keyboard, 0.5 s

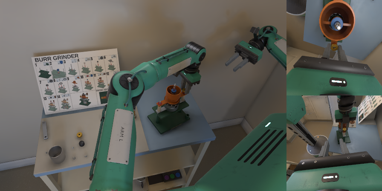R 416 538 729, -75 47 -46, -52 -1 85, 36. L 219 658 695, 0 100 1, -43 -1 90, 24. Base. Camera 841, 2 71 70, 100 -3 0

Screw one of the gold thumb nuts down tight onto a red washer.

L> e59 x24
